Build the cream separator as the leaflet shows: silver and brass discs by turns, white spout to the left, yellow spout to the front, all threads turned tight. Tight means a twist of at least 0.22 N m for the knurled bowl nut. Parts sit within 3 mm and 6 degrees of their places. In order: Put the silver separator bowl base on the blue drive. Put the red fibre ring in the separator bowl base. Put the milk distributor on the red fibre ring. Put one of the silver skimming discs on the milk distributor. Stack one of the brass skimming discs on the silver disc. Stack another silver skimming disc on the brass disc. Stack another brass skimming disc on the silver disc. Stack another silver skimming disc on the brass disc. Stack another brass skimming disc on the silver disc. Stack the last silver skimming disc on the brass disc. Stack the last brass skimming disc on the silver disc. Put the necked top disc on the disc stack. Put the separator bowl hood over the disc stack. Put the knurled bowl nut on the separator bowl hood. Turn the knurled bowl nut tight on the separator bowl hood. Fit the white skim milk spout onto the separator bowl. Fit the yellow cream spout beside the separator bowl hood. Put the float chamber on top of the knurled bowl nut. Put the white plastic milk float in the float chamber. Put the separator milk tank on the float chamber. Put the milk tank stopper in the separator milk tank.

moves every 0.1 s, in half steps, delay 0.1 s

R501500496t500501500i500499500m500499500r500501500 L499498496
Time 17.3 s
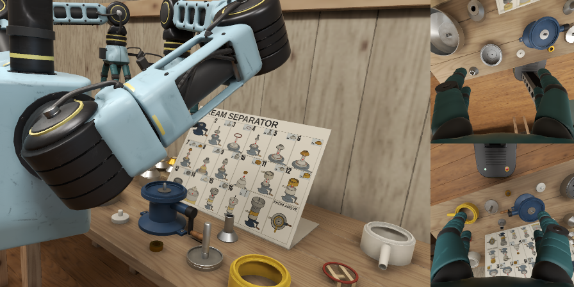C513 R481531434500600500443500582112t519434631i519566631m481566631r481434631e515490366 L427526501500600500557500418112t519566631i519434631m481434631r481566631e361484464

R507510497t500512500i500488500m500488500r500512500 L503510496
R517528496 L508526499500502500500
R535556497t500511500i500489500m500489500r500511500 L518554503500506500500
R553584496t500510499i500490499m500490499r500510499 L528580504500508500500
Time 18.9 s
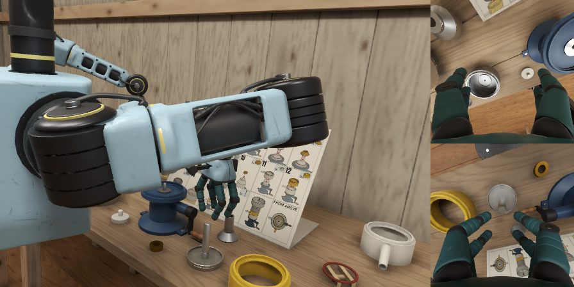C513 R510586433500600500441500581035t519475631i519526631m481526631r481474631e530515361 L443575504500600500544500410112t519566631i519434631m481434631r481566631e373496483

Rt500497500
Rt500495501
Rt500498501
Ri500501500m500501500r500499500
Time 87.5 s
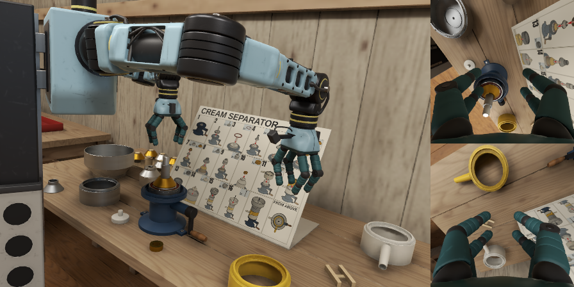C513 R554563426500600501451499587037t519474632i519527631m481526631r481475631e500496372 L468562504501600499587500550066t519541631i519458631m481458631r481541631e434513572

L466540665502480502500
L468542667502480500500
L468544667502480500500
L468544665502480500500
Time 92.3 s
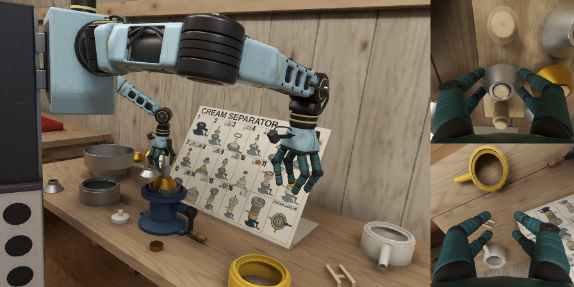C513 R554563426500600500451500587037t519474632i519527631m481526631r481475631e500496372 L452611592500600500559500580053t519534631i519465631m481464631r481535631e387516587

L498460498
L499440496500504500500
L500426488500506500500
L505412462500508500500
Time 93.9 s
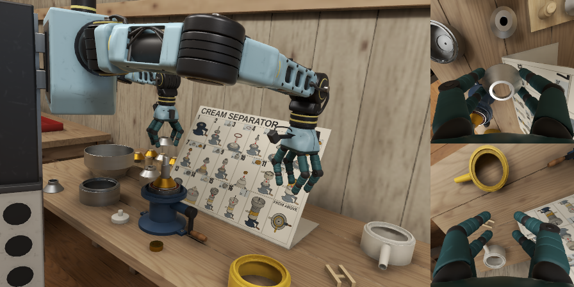C513 R554563426500600500451500587037t519474632i519527631m481526631r481475631e500496372 L464569528500600500581500558053t519534631i519465631m481465631r481535631e409513586

L525456328498520500500
L525462328498520500500
L525466328498520500500
L524478332498520500500
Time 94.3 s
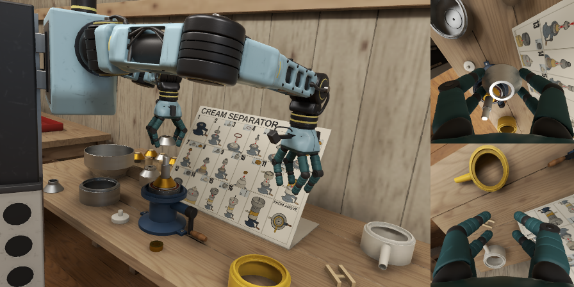C513 R554563426500600500451500587037t519474632i519527631m481526631r481475631e500496372 L468563504500600501587500550053t519534631i519465631m481465631r481535631e434514572

L523492344498520500500
L515526383498514498500
L509556426498510498500
L503576466
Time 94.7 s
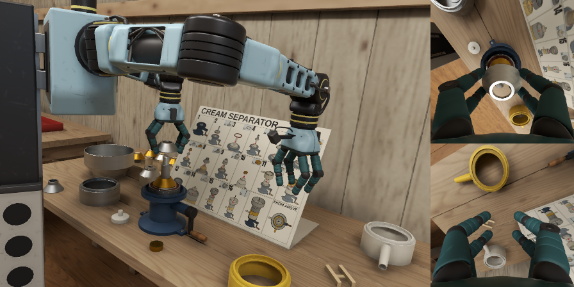C513 R554563425500600501451499587037t519474632i519527631m481526631r481475631e500496372 L472563477499600501592501540053t519534631i519465631m481465631r481535631e451514551

L499578490
L498560500
L498536502
hold
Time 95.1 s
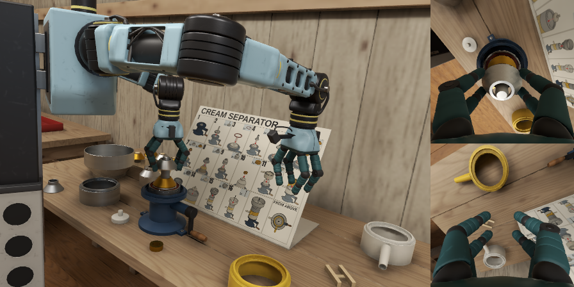C513 R554563426500600500451500587037t519474632i519527631m481526631r481475631e500496372 L473574474499600500592500539053t519534631i519465631m481465631r481535631e451519547

L498506502
L498502502
hold
hold
hold
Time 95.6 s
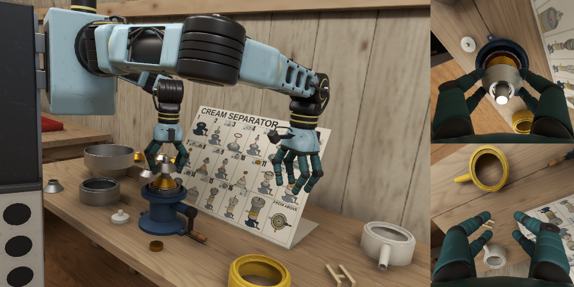C513 R554563426500600500451499587037t519474632i519527631m481526631r481475631e500496372 L473575474500600500592500538053t519534631i519465631m481465631r481535631e451520547

hold
hold
hold
L496498501
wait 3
L498506502498500500500
L498514502
hold
hold
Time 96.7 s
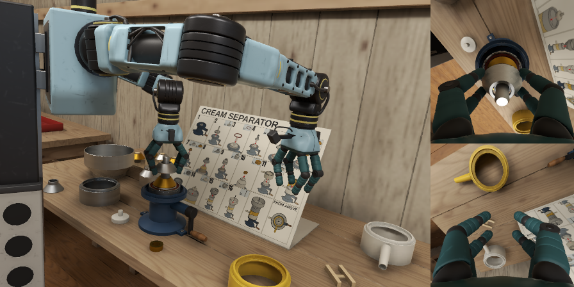C513 R554563425500600501451499587037t519474632i519527631m481526631r481475631e500496372 L473576474500600500592500538053t519534631i519465631m481465631r481535631e450520548

hold
hold
hold
L498512502
L498524502
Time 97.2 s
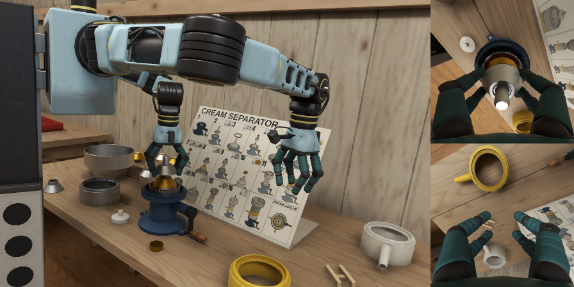C513 R554563426500600501451499587037t519474632i519527631m481526631r481475631e500496372 L473577474500600499592500539053t519534631i519465631m481465631r481535631e450520548

L498536502
L498538502
L496532501
L496520501
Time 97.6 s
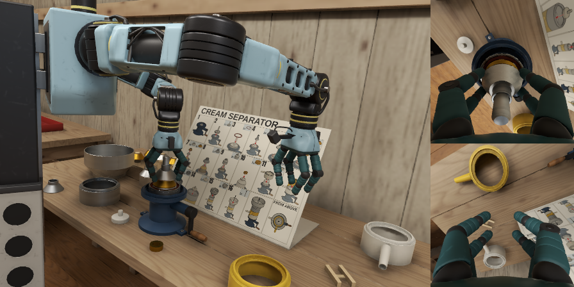C513 R554563426500600500451499587037t519474632i519527631m481526631r481475631e500496372 L473582474500600499592501539053t519534631i519465631m481465631r481535631e449522547

hold
L498504500
hold
hold
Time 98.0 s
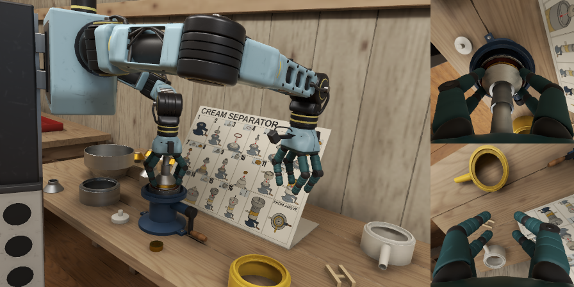C513 R554563426500600501451499587037t519474632i519527631m481526631r481475631e500496372 L473585474500600499592500539053t519534631i519465631m481465631r481535631e449523547

hold
L496498501t500493499i501513498m501513498r501488498
L496496501t500498500i500504500m500504500r500496500
Lt500501500i500499500m500499500r500501500
L498494502t500503500i500497500m500497500r500503500
L498476500t500505500i500495500m500495500r500505500
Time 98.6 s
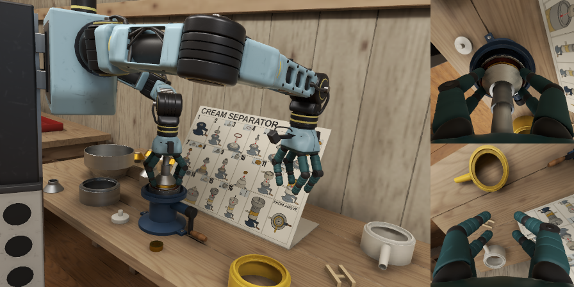C513 R554563426500600501451499587037t519474632i519527631m481526631r481475631e500496372 L473585474500600499592500539054t519535631i519464631m481464631r481536631e449523547

L498454500t500506500i500494500m500494500r500505500
L498426500i500496500m500496500
L498404502t500502500i500498500m500499500r500502500
L497388504
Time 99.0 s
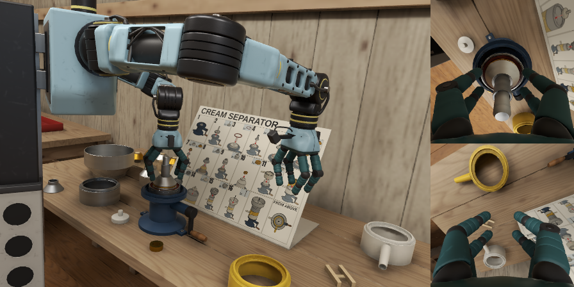C513 R554563426500600500451499587037t519474632i519527631m481526631r481475631e500496372 L473579474500600499592500539066t519541631i519459631m481458631r481541631e450521548

L494388513500498500500
L480412554500494500500
L466444598500488500500
L454480637500484500500
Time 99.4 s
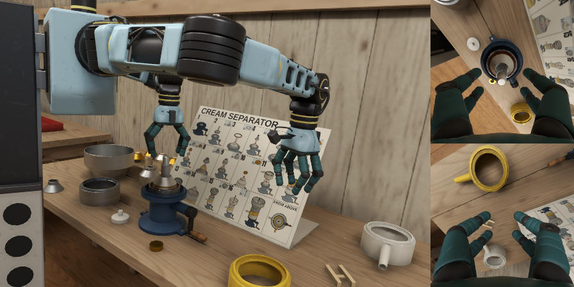C513 R554563425500600501451499587037t519474632i519527631m481526631r481475631e500496372 L472562477500600499592500540067t519542631i519459631m481459631r481541631e451514551

L447508656502482502500
L446526662502482502500
L446536662502482502500
L450542663502482502500
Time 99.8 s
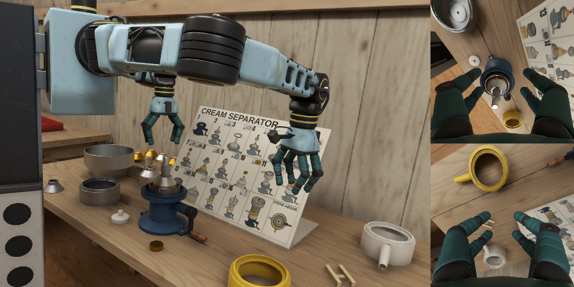C513 R554563426500600501451499587037t519474632i519527631m481526631r481475631e500496372 L466560496501600498588500547067t519541631i519459631m481459631r481541631e436514571

L454546663502482502500
L462546666504484503500
L468546667504484503500
L478546669502482500500
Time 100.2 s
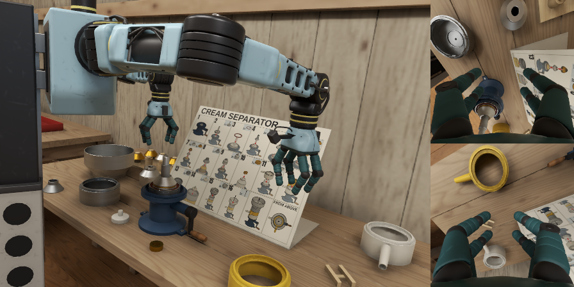C513 R554563426500600501451499587037t519474632i519527631m481526631r481475631e500496372 L458567526500600498583501556067t519542631i519459631m481459631r481541631e409513586

L487546670502482500500
L498546669502482500500
L506546671504482501500
L514546670504482499500
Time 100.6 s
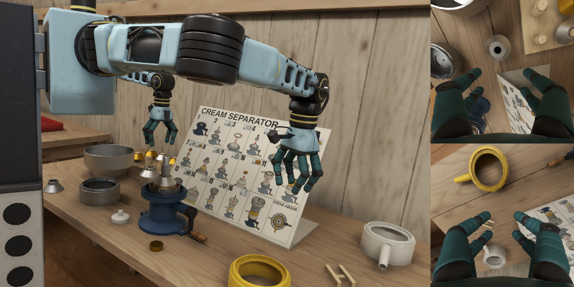C513 R554563426500600501451499587037t519474632i519527631m481526631r481475631e500496372 L456575553500600498577501564067t519542631i519459631m481459631r481541631e389509589

L520546669502482498500
L524548667502482498500
L527550664502482498500e530508500
L528558656504482499500
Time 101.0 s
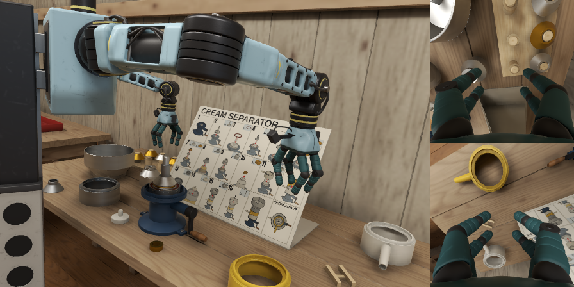C513 R554563426500600500451499587037t519474632i519527631m481526631r481475631e500496372 L458582577500600498571501570067t519542631i519459631m481459631r481541631e385509589

L526564643504484499500
L520566614504486499500
L512562583504490499500
L508546546504492499500
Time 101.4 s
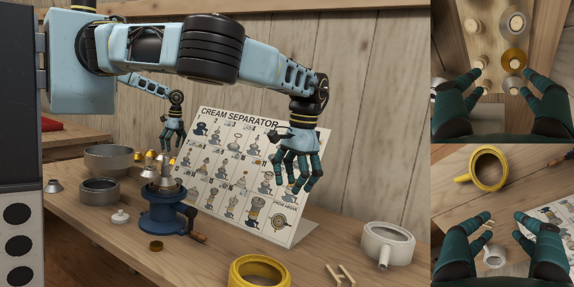C513 R554563426500600500451500587037t519474632i519527631m481526631r481475631e500496372 L463591601499600498564502577067t519542631i519459631m481459631r481541631e393512588

L503530521
hold
L500506502
hold
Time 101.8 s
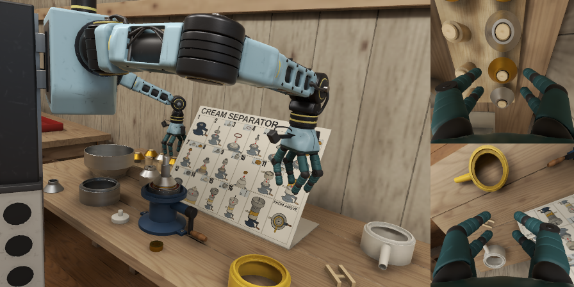C513 R554563426500600500451500587037t519474632i519527631m481526631r481475631e500496372 L464599609500600499561501580067t519542631i519459631m481459631r481541631e397515587

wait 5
L498498498
hold
hold
hold
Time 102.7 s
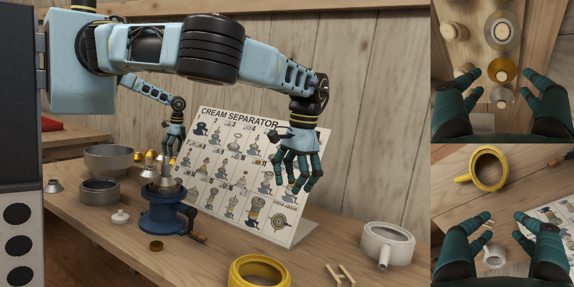C513 R554563426500600500451500587037t519474632i519527631m481526631r481475631e500496372 L465599610500600500561500580067t519542631i519459631m481459631r481541631e397515587

L500518498
L500538498
L498558498
L498564498
L498550498
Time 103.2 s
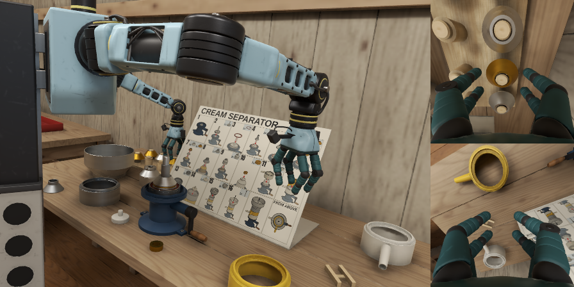C513 R554563426500600500451500587037t519474632i519527631m481526631r481475631e500496372 L465604609500600500561500580067t519542631i519459631m481459631r481541631e399517586

L498532498
L498514500
hold
hold
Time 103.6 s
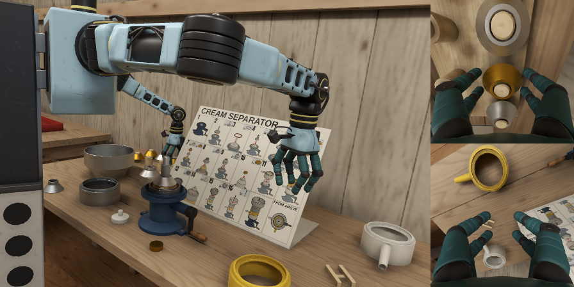C513 R554563426500600500451500587037t519474632i519527631m481526631r481475631e500496372 L465611609500600500560500580067t519542631i519459631m481459631r481541631e401520585

hold
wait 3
Lt500489500i500511500m500511500r500489500
L498498500500498500500t500497500i500505500m500505500r500495500
Lt500496500
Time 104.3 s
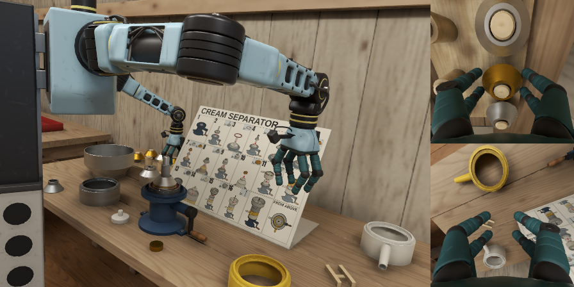C513 R554563426500600500451500587037t519474632i519527631m481526631r481475631e500496372 L465611609500600500560500580058t519537631i519462631m481462632r481537631e401520585

Lt500498500i500502500m500503500r500498500
Lt500493499i500509499m500510499r500490499
Lt500489498i500516497m500516497r500483497
Lt500488498i500518497m500518497r500482497
L498496498
L498482498i500517497
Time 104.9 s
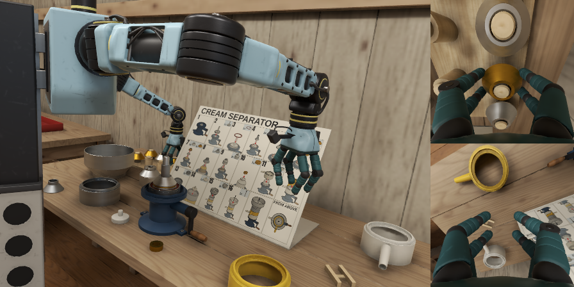C513 R554563426500600500451500587037t519474632i519527631m481526631r481475631e500496372 L465611609500600500560500580053t519534631i519465631m481465631r481535631e401520585

L498462498500502500500
L498444498
L495432491500504500500
L491424464500506500500
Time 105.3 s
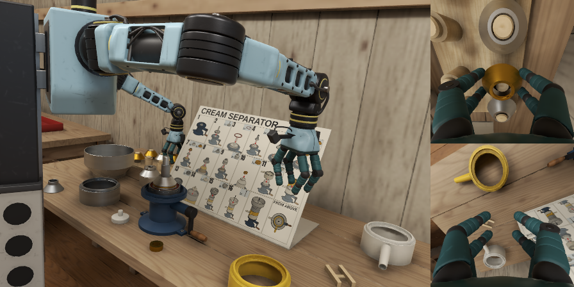C513 R554563426500600500451500587037t519474632i519527631m481526631r481475631e500496372 L465606609500600500560500580053t519534631i519465631m481465631r481535631e399518586

L483420433498510500500
L478422398498514500500
L472428371498516500500
L469436352498516502500
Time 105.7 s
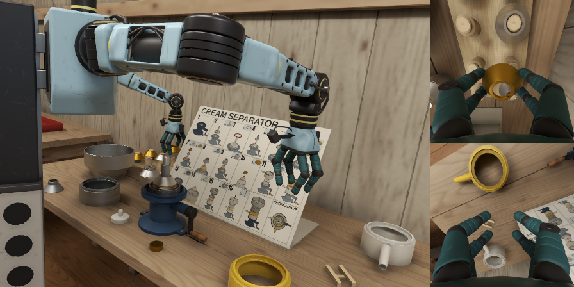C513 R554563426500600500451499587037t519474632i519527631m481526631r481475631e500496372 L463594601501600500564499577053t519534631i519465631m481465631r481535631e392513588

L468442344498516502500
L468448342498518502500
L471452340498518502500
L475454339498518502500e524498501
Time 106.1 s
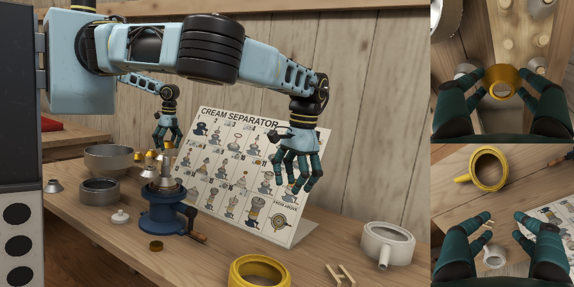C513 R554563426500600500451499587037t519474632i519527631m481526631r481475631e500496372 L459584576501600501571499571053t519534631i519465631m481465631r481535631e385509589

L481454338498518502500
L489452337498518502500
L498452336498518502500
L507452337498516502500
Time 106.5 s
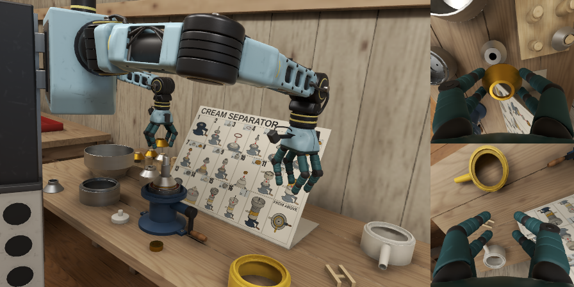C513 R554563426500600500451500587037t519474632i519527631m481526631r481475631e500496372 L456577554501600501577499564053t519534631i519465631m481465631r481535631e390510589

L516454337498516500500
L522454337498518500500e655520450
L529452341498518500500
L535452343498518500500
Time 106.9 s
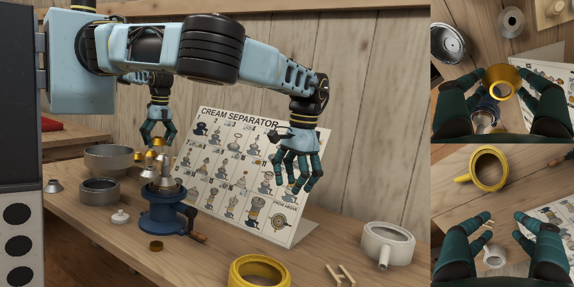C513 R554563426500600500451500587037t519474632i519527631m481526631r481475631e500496372 L458570528500600501582499557053t519534631i519465631m481465631r481535631e412514584

L541456344498516500500
L543460343498516500500
L543466343498516500500
L542484348498516500500
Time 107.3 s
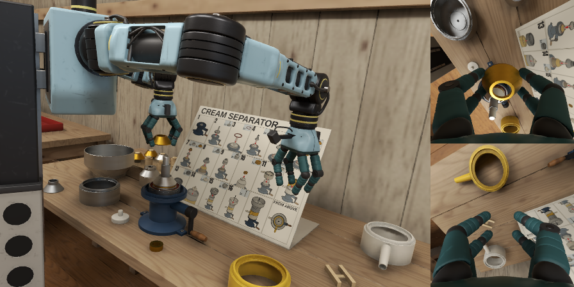C513 R554563426500600500451500587037t519474632i519527631m481526631r481475631e500496372 L465562499500600501588500548053t519534631i519465631m481465631r481535631e437515569

L538506364498516500500
L526538405498512498500
L514564447
L505578480
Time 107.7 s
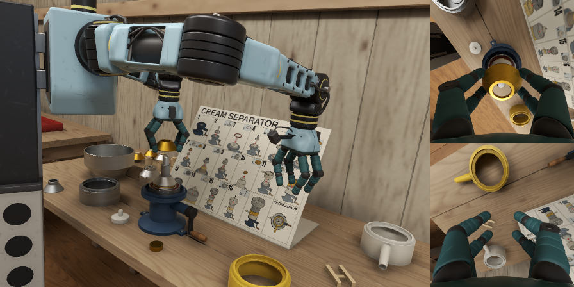C513 R554563425500600500451499587037t519474632i519527631m481526631r481475631e500496372 L472562477499600501592501540053t519534631i519465631m481465631r481535631e451515549

L499576496
L498556502
L498534502
hold
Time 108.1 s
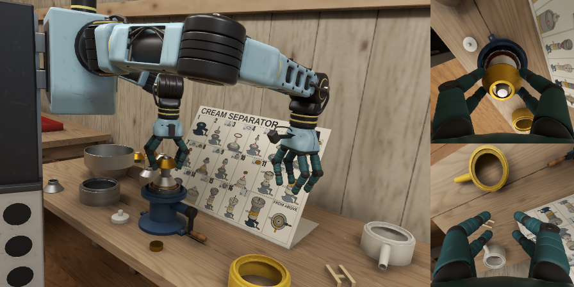C513 R554563426500600500451500587037t519474632i519527631m481526631r481475631e500496372 L473573474500600500592500539053t519534631i519465631m481465631r481535631e451519547

L498506500
hold
hold
hold
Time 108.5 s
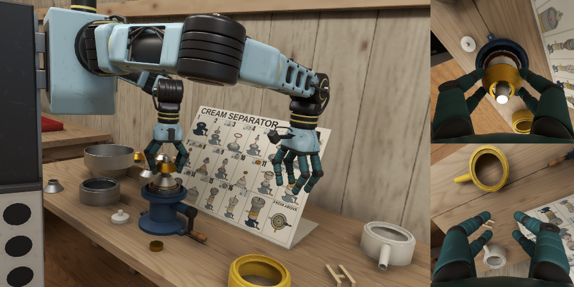C513 R554563426500600500451499587037t519474632i519527631m481526631r481475631e500496372 L473575474500600500592500539053t519534631i519465631m481465631r481535631e450520547

hold
hold
hold
hold
L495500503
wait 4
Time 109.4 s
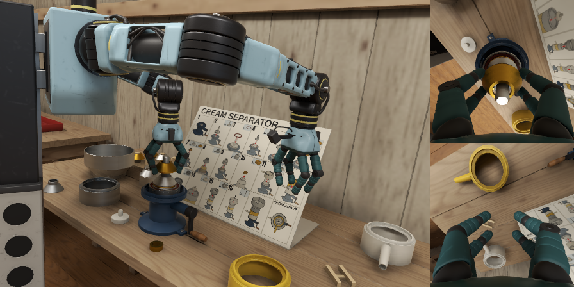C513 R554563426500600500451499587037t519474632i519527631m481526631r481475631e500496372 L473575474500600500592500539053t519534631i519465631m481465631r481535631e450520547

L498500502
L498502502
L498506502
L498510502
L498510502
hold
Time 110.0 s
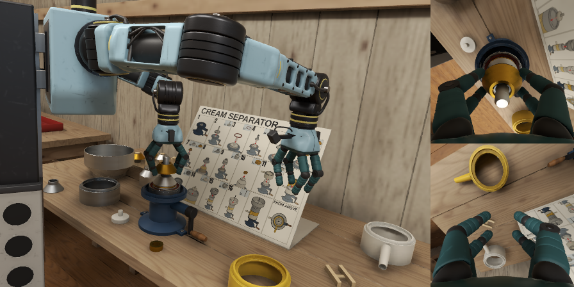C513 R554563426500600500451499587037t519474632i519527631m481526631r481475631e500496372 L473577474500600500592500539053t519534631i519465631m481465631r481535631e450521547

hold
Lt499490499i501517497m501517497r501483497
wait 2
L498510502498500500500
L498524502
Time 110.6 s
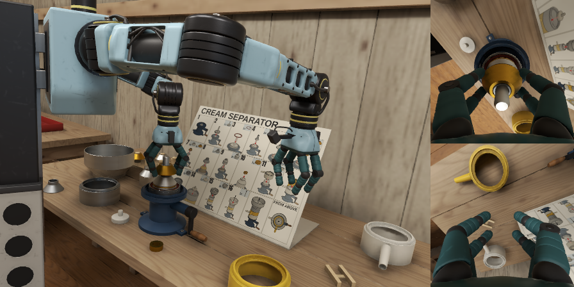C513 R554563426500600500451499587037t519474632i519527631m481526631r481475631e500496372 L473577474500600500592500539053t519534631i519465631m481465631r481535631e450521547

L498536502
L496538501
L496532501
L496520501
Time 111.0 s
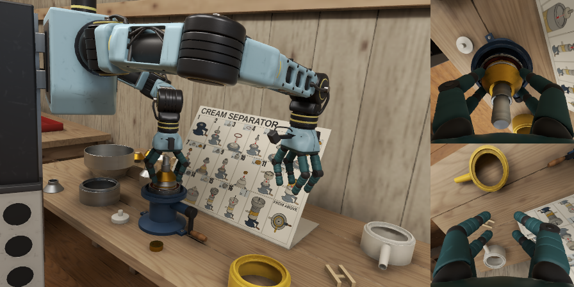C513 R554563425500600501451499587037t519474632i519527631m481526631r481475631e500496372 L473583474500600499592500539053t519534631i519465631m481465631r481535631e449523547

L498510502
hold
hold
hold
Lt500495499i500509499m500509499r500491499
